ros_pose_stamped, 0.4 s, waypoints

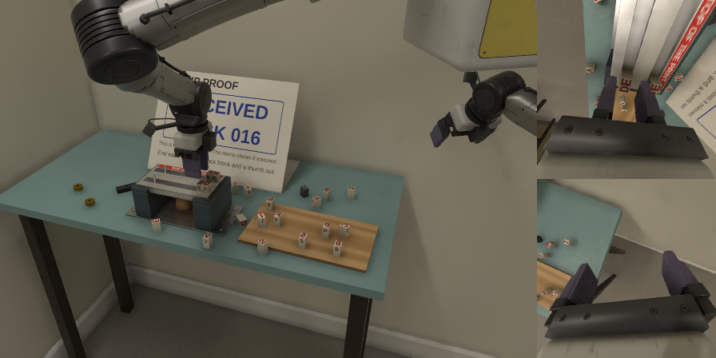R 263 -120 961, 58 0 -82, 0 -100 0, 94. L 335 486 904, 0 1 -100, 88 -47 0, 29. Base. Camera -592 498 1422, 84 -17 -52, -20 -98 0
right_pose: {position: {x: 0.2628, y: -0.1198, z: 0.9610}, orientation: {x: -0.953, y: 0.002, z: -0.302, w: 0.001}}
right_gripper: {position: 0.0940}
left_pose: {position: {x: 0.3347, y: 0.4861, z: 0.9039}, orientation: {x: -0.858, y: -0.514, z: -0.004, w: 0.002}}
left_gripper: {position: 0.0292}
base: {forward: 0.0000, left: 0.0000, turn_left: 0.000}

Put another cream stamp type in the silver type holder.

right_pose: {position: {x: 0.2621, y: -0.1203, z: 0.9610}, orientation: {x: -0.955, y: 0.000, z: -0.295, w: 0.002}}
left_pose: {position: {x: 0.2671, y: 0.4172, z: 0.8800}, orientation: {x: -0.693, y: -0.721, z: -0.001, w: 0.000}}
base: {forward: -0.0001, left: -0.0002, turn_left: 0.000}
